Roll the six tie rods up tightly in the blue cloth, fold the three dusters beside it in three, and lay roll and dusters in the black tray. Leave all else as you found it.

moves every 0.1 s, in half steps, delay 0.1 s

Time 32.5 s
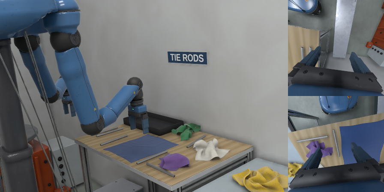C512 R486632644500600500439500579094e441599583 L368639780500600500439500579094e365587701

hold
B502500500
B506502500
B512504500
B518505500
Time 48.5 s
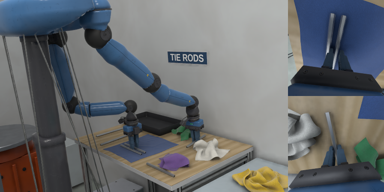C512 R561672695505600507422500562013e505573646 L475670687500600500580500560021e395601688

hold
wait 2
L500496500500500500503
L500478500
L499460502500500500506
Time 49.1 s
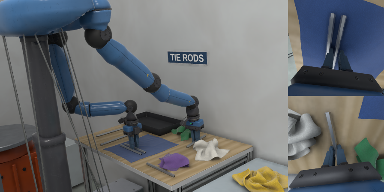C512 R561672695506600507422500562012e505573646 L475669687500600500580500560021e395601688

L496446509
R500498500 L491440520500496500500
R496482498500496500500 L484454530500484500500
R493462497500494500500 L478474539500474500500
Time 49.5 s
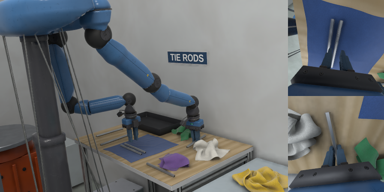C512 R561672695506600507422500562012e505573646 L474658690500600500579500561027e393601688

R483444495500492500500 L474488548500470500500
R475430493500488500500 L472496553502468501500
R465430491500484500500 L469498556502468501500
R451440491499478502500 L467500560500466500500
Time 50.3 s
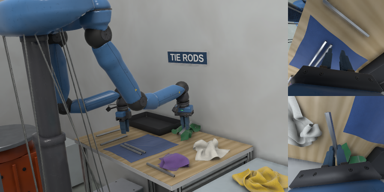C512 R545650692504600508408500540012e485591632 L461655714500600500541500591027e386601687

R413488494500464500500 L467500564500466500500
R413488494499464502500 L466498566502466501500
R414488492499464502500 L466498566502464501500
R414488492500464500500 L467500564502464501500
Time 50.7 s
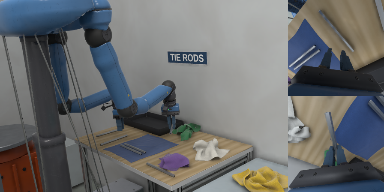C512 R526647690502600509401500513012e474597625 L453655728501600499515500599030e385601686

R414488492500464500500 L467500564502466501500
R414488492499464502500 L467500564502466501500
R414490492499464502500 L467500564501464503500
R413490494499464502500 L466500566499466502500
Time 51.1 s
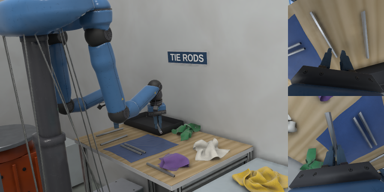C512 R510644688500600509401501488012e464600617 L447655741501600500491500600030e388601687

R414488492499464502500 L466498566500466500503
R416488493500464500500 L465500563502464501500
R417492494500464500500 L470504559502464501500
R424498495501466503500 L473512551502466501500
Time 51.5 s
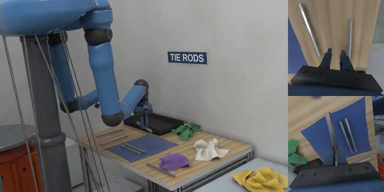C512 R490642687497600508408501461012e458601610 L439655755500600499465501594030e392601692

R438512497501472503500 L477522542502472501503
R456528500499484502500 L483534534500482500500
R472538503499494502500 L489542524500492500500
R484540506 L494546513
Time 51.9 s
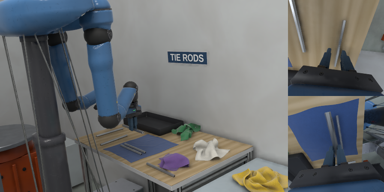C512 R474644686495600507420500440012e456601606 L433660767500600499443500582033e394601697

R494530504 L498546505
R497514501 L497544501502500501497
R500502500 L498532499
L501514498
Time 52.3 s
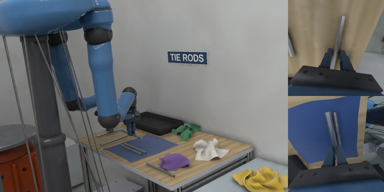C512 R472651687494600507420500440012e456601605 L432670769500600500442500581030e395600699

hold
hold
R500514500 L500500500500500500471
R501532498
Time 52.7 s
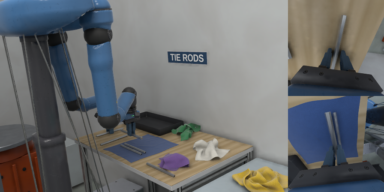C512 R472651686495600507420500440012e456601605 L432672769500600500442500581029e395600699

R501540498
R501542498
R499544497
R499544497
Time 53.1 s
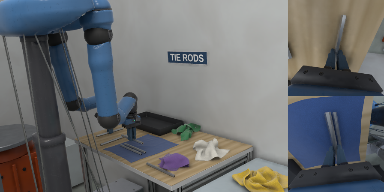C512 R472659686494600507420499440012e456601605 L432672769500600500442500581013e395600699

R501540498
R501532498501500498510
R501518498501500498508
hold
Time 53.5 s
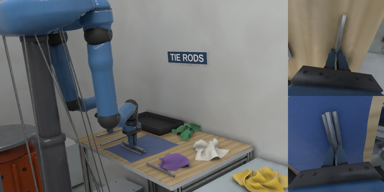C512 R472668686495600507420500440012e456601605 L432672769500600500442500581013e395600699

hold
hold
hold
L500496500
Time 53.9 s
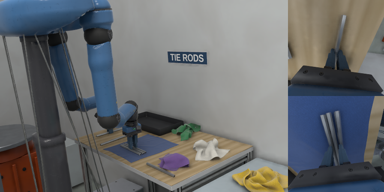C512 R472669686495600507420500440020e456601604 L432672769500600500442500581013e395600699

L501480498500504500500
L503460493500510500500
L508440486500514500500
L513428480500518500500
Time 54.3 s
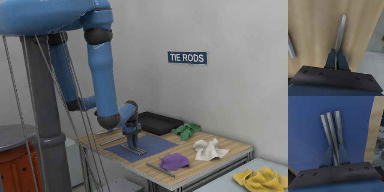C512 R472669686495600507420500440020e456601604 L432668768500600500445500584013e394600698

L516440470498522499500
R500496500 L521458459498528499500
R500480500 L524474451500532500500
R501458498500500500503 L527486444500532500500
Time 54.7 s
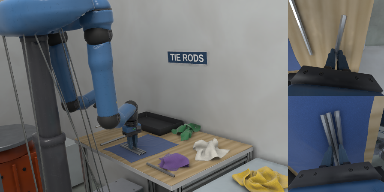C512 R472668686495600507420500440020e456601604 L436655761500600500460500592013e393601694

R505440485 L529494439498534499500
R513432466 L531496435498534499500
R523450443498500499500 L532496433500534500500
R535474421496500498500 L532498433500534500500
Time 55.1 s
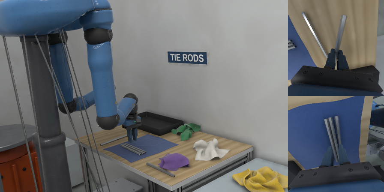C512 R474656682495600507420501440020e455601601 L442653748500600500485500599013e389601689

R539490412496500498500 L531498435498534499500
R540496410496500498500 L531498435498534499500
R540498410496500498500 L531498435500534500500
R538498410497500497500 L531496435500534500500
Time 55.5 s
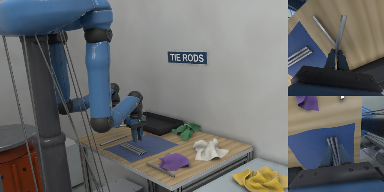C512 R481653666496600506420500440023e448600590 L449653735500600500508500600013e386601686

R538498410497500497500 L531496435498534499500
R541498409496500498500 L531498435498534499500
R541498409495500498500 L531498435498534499500
R540498410495500496500 L531498435498534499500
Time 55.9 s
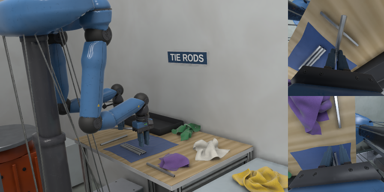C512 R491652644497600504420500440023e437597584 L457652719500600501537500593013e384601686

R540498410 L533498436500534500500
R540500410497500497500 L533498436500534500500
R535508421495500498500 L533498436498534499500
R521512452 L529498440498532499500
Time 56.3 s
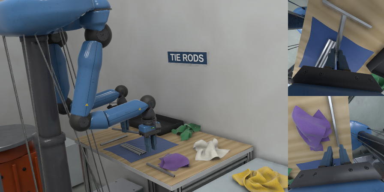C512 R500651624499600502420500440023e427596591 L464652705500600501561500580013e386601688

R508506482 L518498464498520499500
R502502495
L500500500
hold
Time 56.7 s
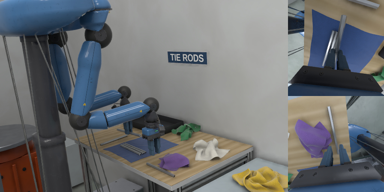C512 R502653618499600501420500440023e426596594 L468652696500600500572500569013e389601688

hold
L500498500
R503506497497502497500 L505500494500502500500
R507518490492502492500 L510504483502508501500
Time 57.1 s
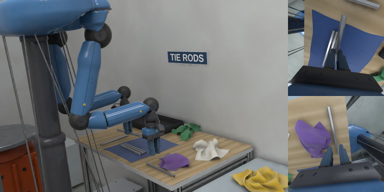C512 R502653618499600500420500440023e426596594 L468652696500600500572500569013e388601688

R511528485489500491500 L514510473502512501500
R513532482487500490500 L518518469500516500500
R513532480487500490500 L518524469500514500500
R512528483487500490500 L515530476
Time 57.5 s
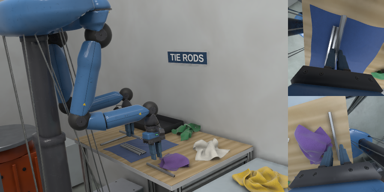C512 R505659615506600493420500441023e426596593 L471654691500600501578500563013e391601688

R509518489490500493500 L509532484
R504508495 L507528490
L505520494498500499500
hold
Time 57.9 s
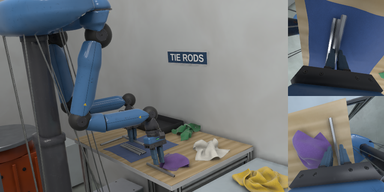C512 R507663613510598486420500441023e427596592 L474661687500600501580500561013e394601688

hold
hold
hold
L500512500
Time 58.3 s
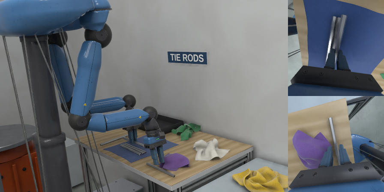C512 R506663613510598486420500441023e427596592 L474662687500600500580500561013e394601688

L500524500
L498528499
R500502500 L498526499500500500510
R498510499 L500516500500500500508
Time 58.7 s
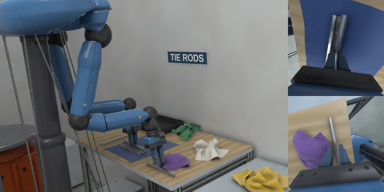C512 R506663613510598486420500441023e427596592 L474666687500600500580500561013e394601688

R498520499
R500526500
R500526500
R500526500
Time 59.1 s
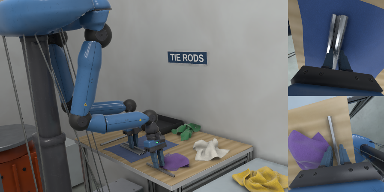C512 R506668613510598486420500441023e427596592 L474669687500600500580500561021e394601688

R500524500
hold
R500504500
R500504500500500500477
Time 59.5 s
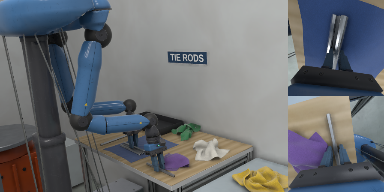C512 R506671613510598486420500441023e428596592 L474668687500600500580500561021e394601688

L500500500
hold
hold
hold
hold
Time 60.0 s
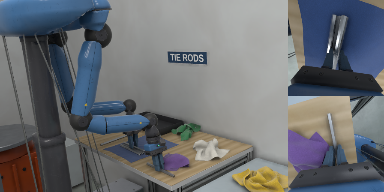C512 R507671613511598486420501441013e428596592 L474669687500600500580500561021e394601688

L500488500500500500503
L500468500
L497454503500500500505
L493450510
